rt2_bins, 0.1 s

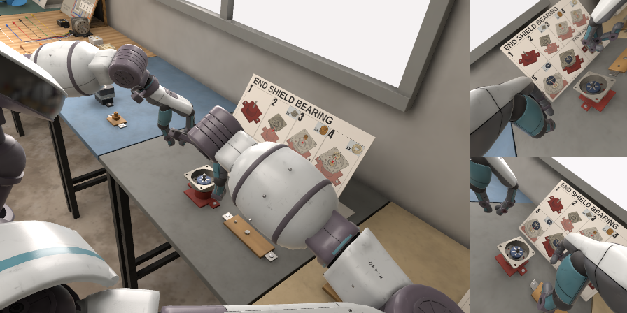R 625 -35 904, 1 0 -100, 98 21 1, 29, tips 24 24 133, 24 92 136, 8 54 92. L 671 222 900, 0 0 -100, -90 43 0, 9, tips 21 -43 153, 30 -72 154, 6 -72 154. Base. Camera 83 -482 1488, 64 52 -57, 67 -73 9

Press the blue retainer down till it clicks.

0 125 111 129 127 129 130 193 128 128 128 128 128 128 128 128 128 125 110 129 128 128 130 236 128 128 128 128 128 128 128 128 128 128 128 128
